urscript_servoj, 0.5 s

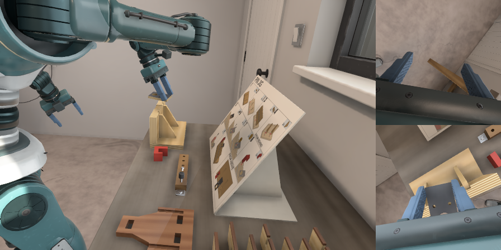R joints 84 16 -94 94 63 -103 -31, 486 -82 1012, 27 -36 -89, -93 -35 -14, 47. L joints -8 76 -45 135 7 -61 145, 299 316 861, 49 9 -87, 83 -36 43, 88. Torso joints 485. Base. Camera -146 -682 1240, 73 57 -37, 63 -78 5
servoj([1.4612, 0.2798, -1.6351, 1.6445, 1.1065, -1.7977, -0.5474]) # right
rq_move(147) # right
servoj([-0.1359, 1.3269, -0.7830, 2.3516, 0.1194, -1.0711, 2.5355]) # left
rq_move(50) # left
set_torso([0.485])
set_base([0.000, 0.000, 0.0000])

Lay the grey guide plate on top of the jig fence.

servoj([1.4624, 0.2014, -1.7216, 1.5763, 1.0676, -1.7666, -0.8202]) # right
rq_move(170) # right
servoj([-0.1366, 1.3274, -0.7831, 2.3516, 0.1186, -1.0701, 2.5364]) # left
